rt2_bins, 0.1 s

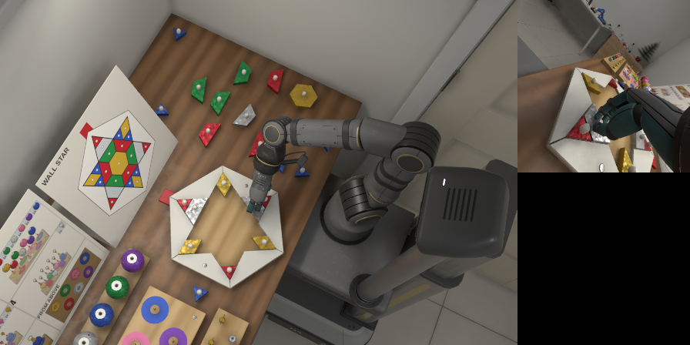R 289 108 38, -1 8 -100, -6 100 8, 4, tips 12 31 104, 19 47 105, 5 48 105. Base. Camera 221 591 1461, 6 -37 -93, -90 -43 11

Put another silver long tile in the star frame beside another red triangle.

0 128 128 128 128 128 128 234 128 128 128 128 129 128 128 129 128 128 128 128
